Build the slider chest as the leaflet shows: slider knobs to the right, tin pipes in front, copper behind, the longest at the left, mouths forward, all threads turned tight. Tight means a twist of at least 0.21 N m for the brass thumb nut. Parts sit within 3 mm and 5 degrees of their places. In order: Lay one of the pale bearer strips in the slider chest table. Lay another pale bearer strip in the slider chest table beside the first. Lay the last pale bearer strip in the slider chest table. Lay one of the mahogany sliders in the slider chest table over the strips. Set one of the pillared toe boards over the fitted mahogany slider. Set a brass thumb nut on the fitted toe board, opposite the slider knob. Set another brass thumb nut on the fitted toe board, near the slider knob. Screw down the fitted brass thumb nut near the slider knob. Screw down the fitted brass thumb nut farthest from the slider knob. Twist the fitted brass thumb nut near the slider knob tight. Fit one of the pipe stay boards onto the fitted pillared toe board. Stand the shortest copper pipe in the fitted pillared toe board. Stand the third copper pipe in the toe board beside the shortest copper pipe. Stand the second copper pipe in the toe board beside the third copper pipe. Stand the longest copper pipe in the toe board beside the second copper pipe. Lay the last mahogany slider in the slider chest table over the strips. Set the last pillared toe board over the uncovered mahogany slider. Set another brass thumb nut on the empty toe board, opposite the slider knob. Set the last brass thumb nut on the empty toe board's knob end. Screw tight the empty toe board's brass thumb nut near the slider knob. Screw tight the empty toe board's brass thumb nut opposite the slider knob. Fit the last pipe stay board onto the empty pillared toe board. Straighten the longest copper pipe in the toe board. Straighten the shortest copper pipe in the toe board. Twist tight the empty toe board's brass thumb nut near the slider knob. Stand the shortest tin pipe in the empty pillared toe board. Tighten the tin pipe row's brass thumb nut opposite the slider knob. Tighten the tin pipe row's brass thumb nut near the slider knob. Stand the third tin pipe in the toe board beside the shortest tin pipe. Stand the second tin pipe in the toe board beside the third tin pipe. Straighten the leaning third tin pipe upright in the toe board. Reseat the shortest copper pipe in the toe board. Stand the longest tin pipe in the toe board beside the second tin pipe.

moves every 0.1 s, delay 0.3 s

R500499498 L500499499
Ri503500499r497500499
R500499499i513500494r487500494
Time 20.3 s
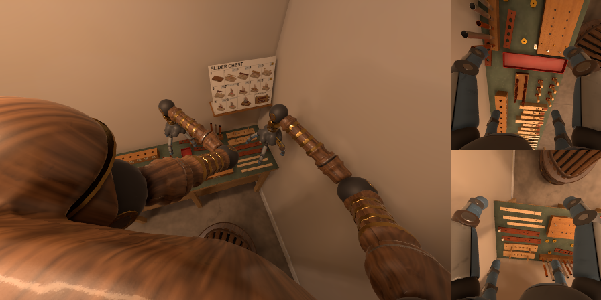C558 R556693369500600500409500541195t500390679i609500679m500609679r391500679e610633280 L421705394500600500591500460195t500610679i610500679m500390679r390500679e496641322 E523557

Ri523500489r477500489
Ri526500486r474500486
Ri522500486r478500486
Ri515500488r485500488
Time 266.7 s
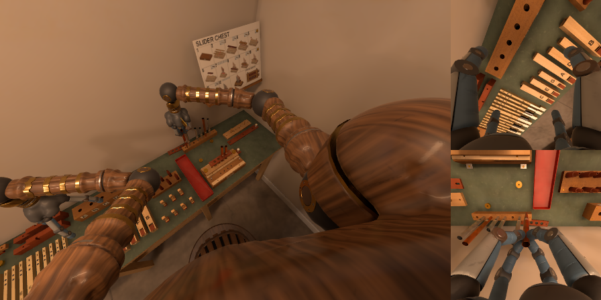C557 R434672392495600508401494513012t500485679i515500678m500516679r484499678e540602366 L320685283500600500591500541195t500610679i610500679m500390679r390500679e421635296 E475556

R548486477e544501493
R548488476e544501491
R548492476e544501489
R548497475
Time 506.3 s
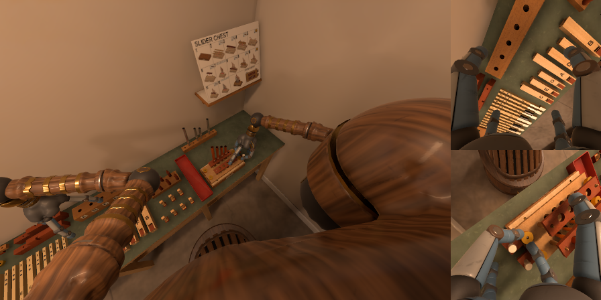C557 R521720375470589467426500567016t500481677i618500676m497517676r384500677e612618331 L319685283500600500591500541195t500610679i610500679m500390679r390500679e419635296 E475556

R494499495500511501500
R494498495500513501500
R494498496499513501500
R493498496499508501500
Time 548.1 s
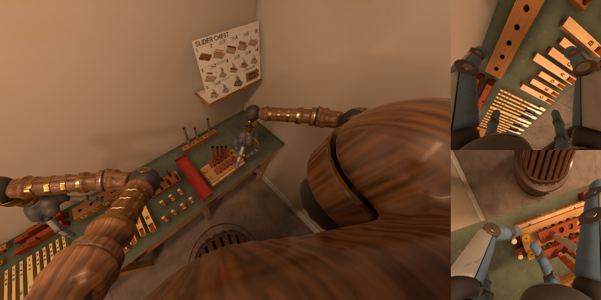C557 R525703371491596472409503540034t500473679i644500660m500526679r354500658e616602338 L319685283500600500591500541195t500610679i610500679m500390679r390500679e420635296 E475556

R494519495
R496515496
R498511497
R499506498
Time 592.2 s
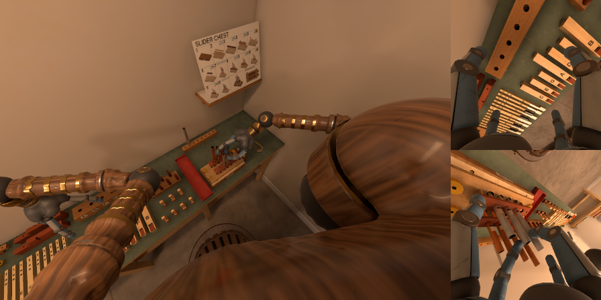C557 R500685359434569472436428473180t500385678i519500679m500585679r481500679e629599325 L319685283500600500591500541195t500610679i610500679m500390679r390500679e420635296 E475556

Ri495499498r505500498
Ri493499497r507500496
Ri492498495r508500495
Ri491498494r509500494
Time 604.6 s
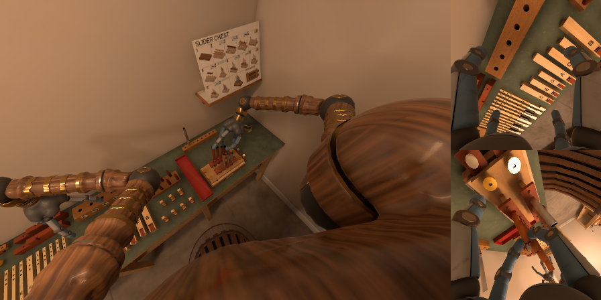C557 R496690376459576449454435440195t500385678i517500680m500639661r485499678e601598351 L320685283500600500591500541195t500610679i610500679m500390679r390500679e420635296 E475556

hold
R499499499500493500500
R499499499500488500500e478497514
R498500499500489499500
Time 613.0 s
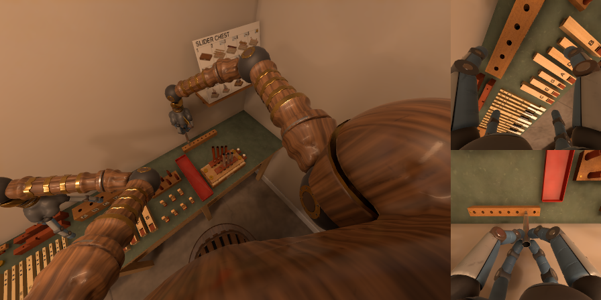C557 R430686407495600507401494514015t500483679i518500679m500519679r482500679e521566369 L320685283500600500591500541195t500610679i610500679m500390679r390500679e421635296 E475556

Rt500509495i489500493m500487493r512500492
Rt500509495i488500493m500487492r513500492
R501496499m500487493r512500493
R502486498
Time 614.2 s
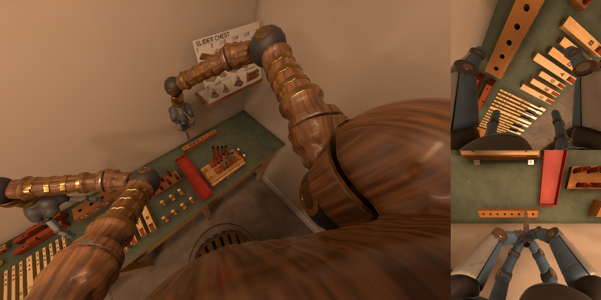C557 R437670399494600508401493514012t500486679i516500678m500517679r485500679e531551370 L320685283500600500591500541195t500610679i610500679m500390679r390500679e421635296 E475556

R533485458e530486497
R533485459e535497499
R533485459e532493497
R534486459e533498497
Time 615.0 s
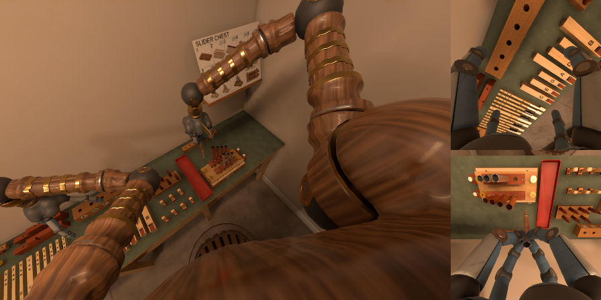C557 R462657366494600508401493514012t500486679i516500678m500517679r485500679e558533367 L320685283500600500591500541195t500610679i610500679m500390679r390500679e420635296 E475556

R543511482e535509493
R527508490e524514496
R509502497e507508499
R500499499500500499500e499504502
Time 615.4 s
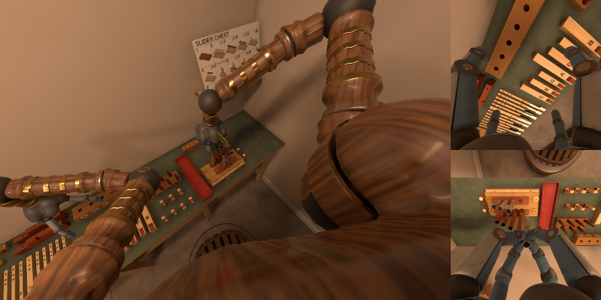C557 R481655351494600508401493514012t500486679i516500678m500517679r485500679e574531363 L320685283500600500591500541195t500610679i610500679m500390679r390500679e420635297 E475556

Re497502502
hold
R500500499
R501506500499499499500
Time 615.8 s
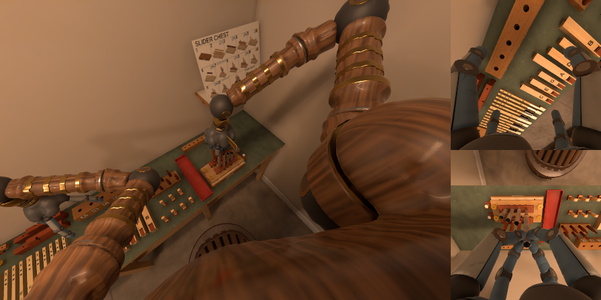C557 R488657349494600507401493514012t500486679i516500678m500517679r485500679e580535362 L319685283500600500591500541195t500610679i610500679m500390679r390500679e420635296 E475556

R501513500
R500519499499499499500
R500522499
R500522499e493518506
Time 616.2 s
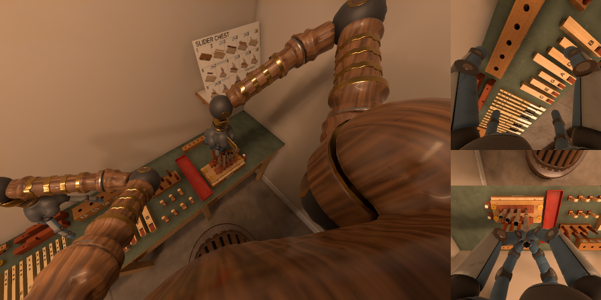C557 R488658349495600507401494513012t500486679i516500678m500517679r485500679e580536363 L320685283500600500591500541195t500610679i610500679m500390679r390500679e420635297 E475556

R500521498e492517505
R500516498e495514504
R500511499e498509503
R501505499e498506501
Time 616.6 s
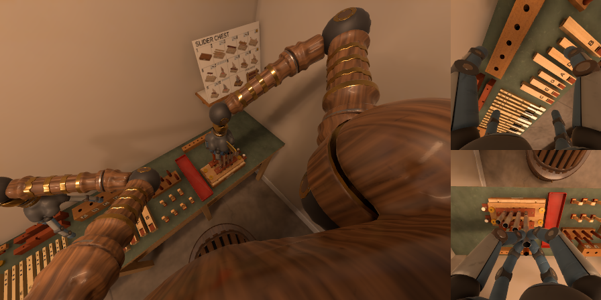C557 R488668349496600505401495512012t500486679i516500678m500517679r485500679e578543365 L320685283500600500591500541195t500610679i610500679m500390679r390500679e420635296 E475556

Re500502501
hold
Ri489501494r511502493
hold
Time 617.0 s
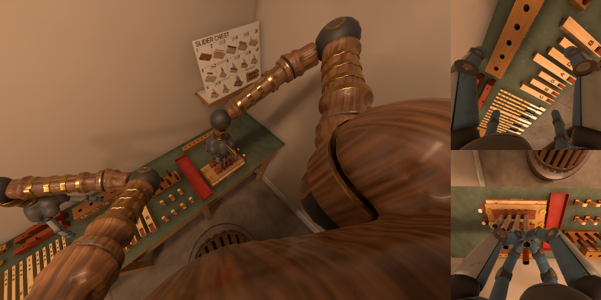C557 R488673349496600506401495512012t500486679i516500678m500517679r485500679e577547366 L320685283500600500591500541195t500610679i610500679m500390679r390500679e420635296 E475556

hold
R499499499
hold
R499499499
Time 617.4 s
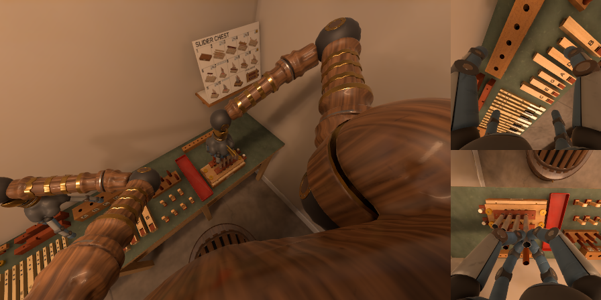C557 R489674349496600506401495512012t500486679i516500678m500517679r485500678e577548366 L320685283500600500591500541195t500610679i610500679m500390679r390500679e420635296 E475556

hold
hold
hold
R501500498501501500500
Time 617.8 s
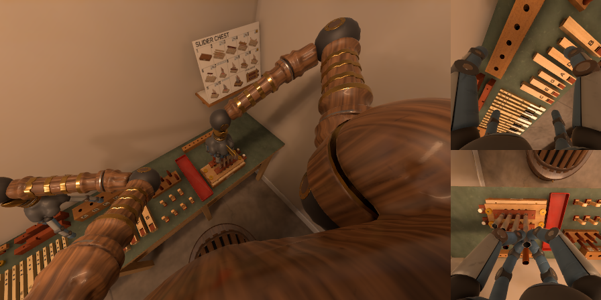C557 R488674349496600506401495512012t500486679i516500678m500517679r485500678e577548366 L320685283500600500591500541195t500610679i610500679m500390679r390500679e420635296 E475556

R501501498501502500500
R501501499
R501501499
R500501499
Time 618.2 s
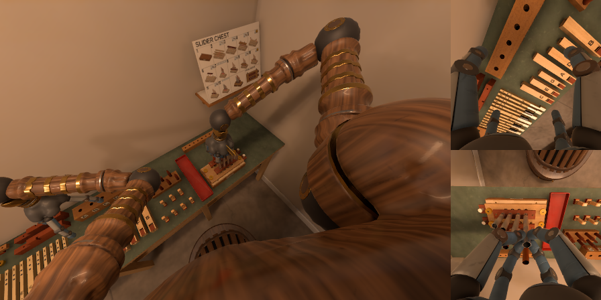C557 R488674349496600506401495513012t500486679i516500678m500517679r485500678e577548366 L320685283500600500591500541195t500610679i610500679m500390679r390500679e420635296 E475556

R500501499
hold
hold
Rt500504498i494501497m500493496r506501497
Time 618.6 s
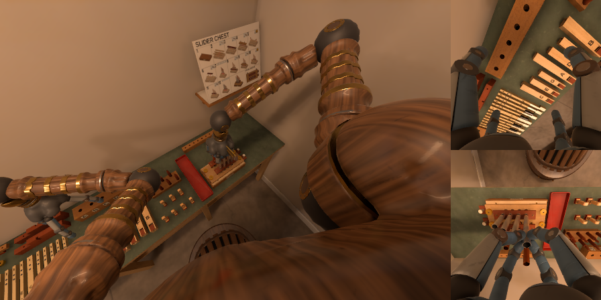C557 R488674349496600506401495514012t500486679i516501678m500517679r485500678e577549367 L320685283500600500591500541195t500610679i610500679m500390679r390500679e420635296 E475556

Rt500499500i499500500m500499500r501500500
Ri501500500m500501500r499500500
Rt500498500i502500500m500501500r498500500
Rt500498499i502500499m500502499r498500499
Rt500497500i503500500m500503500r497500500
R500500498t500494500i506500500m500506500r495500500
Ri504500500m500504500
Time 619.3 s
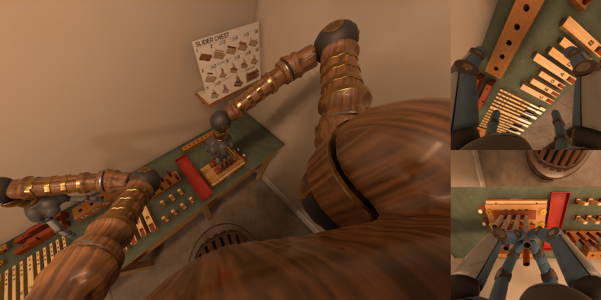C557 R488675349496600506401495514016t500484679i518500679m500519679r483500679e577549367 L320685283500600500591500541195t500610679i610500679m500390679r390500679e420635296 E475556

Rt500496500i502500500m500501500
hold
hold
hold
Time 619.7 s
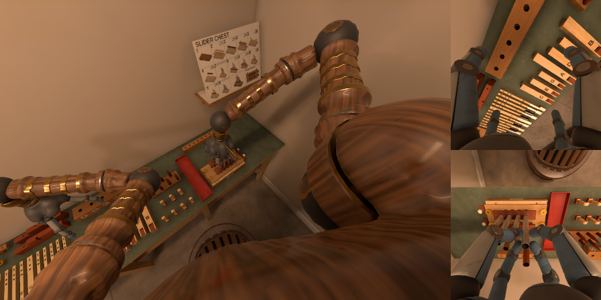C557 R488675349496600506401495514026t500478679i523500678m500524679r479500678e577549367 L320685283500600500591500541195t500610679i610500679m500390679r390500679e420635296 E475556

hold
hold
hold
hold
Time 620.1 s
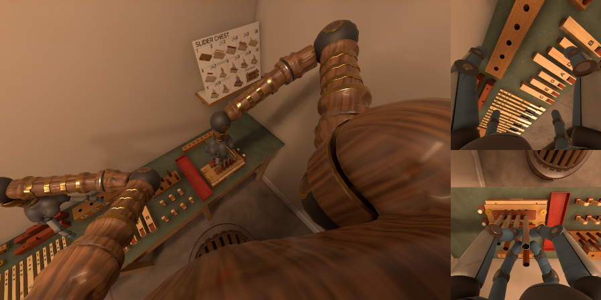C557 R488675349496600506401495514026t500477679i523500678m500523679r478500679e577549367 L320685283500600500591500541195t500610679i610500679m500390679r390500679e420635296 E475556

hold
hold
hold
hold
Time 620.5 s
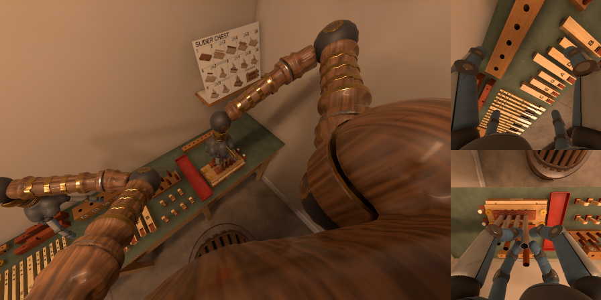C557 R488675349496600506401495514026t500477679i523500678m500523679r478500679e577549367 L320685283500600500591500541195t500610679i610500679m500390679r390500679e420635296 E475556

hold
hold
R500498500
R501497500
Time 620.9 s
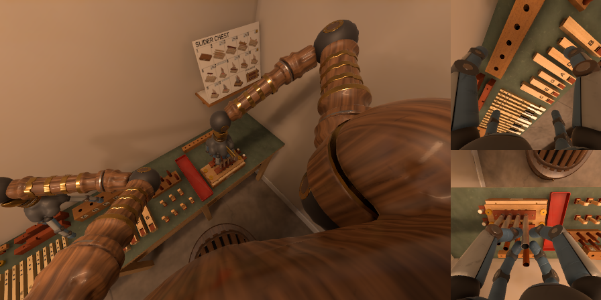C557 R488675349496600506401495514026t500477679i523500678m500523679r478500679e577549367 L320685283500600500591500541195t500610679i610500679m500390679r390500679e420635296 E475556

R501497500
R500497500
R500497500
hold
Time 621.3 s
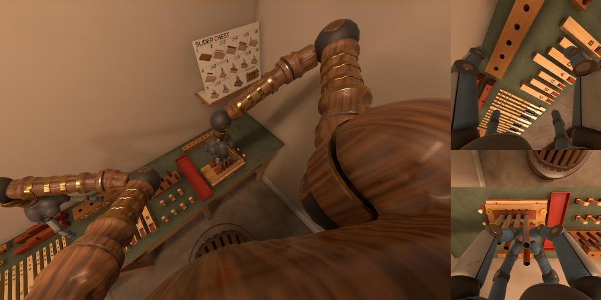C557 R489674349496600506401495514026t500477679i523500678m500523679r478500679e577549366 L320685283500600500591500541195t500610679i610500679m500390679r390500679e420635296 E475556

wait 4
R500500499
hold
hold
hold
R501490498
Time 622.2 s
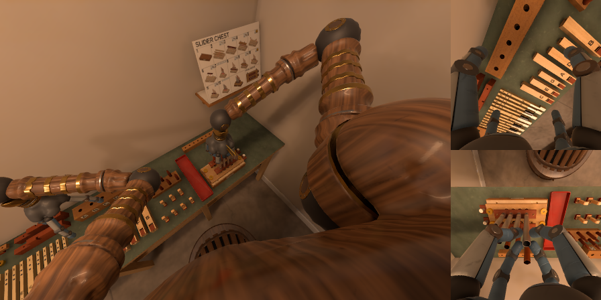C557 R489674350496600506401495514026t500477679i523500678m500523679r478500679e577548366 L320685283500600500591500541195t500610679i610500679m500390679r390500679e420635296 E475556

R502480499
R506475503
R511476508e514477490
R522487518e523482487
R532499526e531492486
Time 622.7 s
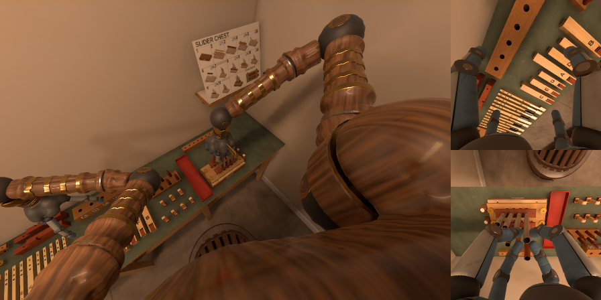C557 R489671350496600506401495514026t500477679i523500678m500523679r478500679e578545365 L320685283500600500591500541195t500610679i610500679m500390679r390500679e420635296 E475556

R538508531e533499486
R539512533e530502487
R539513533500500500500e528505487
R538512533e526505487
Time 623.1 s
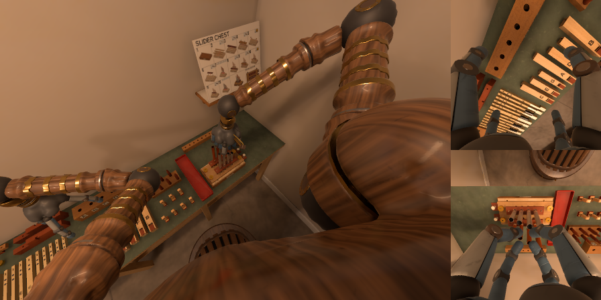C557 R498663358496600506401495514026t500477679i523500678m500523679r478500679e589537360 L320684283500600500591500541195t500610679i610500679m500390679r390500679e421635297 E475556

R538513532e521506489
R535512530e517507491
R522507518
hold
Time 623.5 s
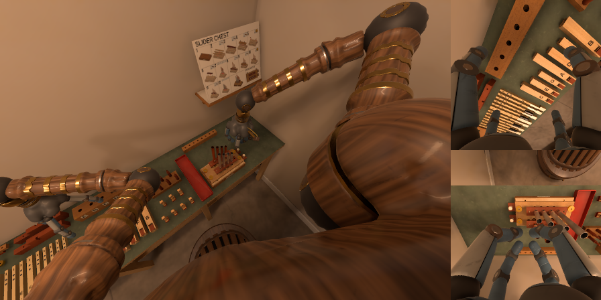C557 R515669372496600506401495514026t500477679i523500678m500523679r478500679e602538353 L320685283500600500591500541195t500610679i610500679m500390679r390500679e420635296 E475556

hold
hold
hold
hold
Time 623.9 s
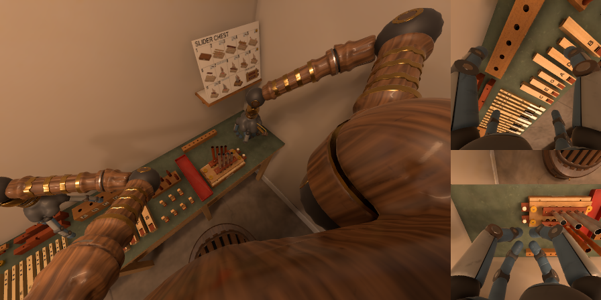C557 R525673381495600506401495514026t500477679i523500678m500523679r478500679e607539349 L319684283500600500591500541195t500610679i610500679m500390679r390500679e420635296 E475556

hold
hold
hold
hold
